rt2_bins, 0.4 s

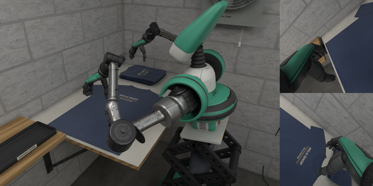R 490 -209 1096, 0 -1 -100, 100 0 0, 77, tips 15 0 124, 21 92 126, 4 93 125, -12 93 122, -28 96 106. L 460 248 1060, 0 1 -100, -100 0 0, 77, tips 15 -1 124, 21 -92 125, 4 -93 125, -12 -93 122, -28 -96 106. Base. Camera -143 984 1563, 40 -79 -47, -89 -46 1

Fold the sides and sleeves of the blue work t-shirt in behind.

0 168 105 104 126 128 128 142 129 156 125 128 111 128 128 117 127 128 125 128 129 125 130 177 139 111 131 129 128 84 128 123 128 128 132 128 128 134 128 128 131 128 129 131 130 128 128 128
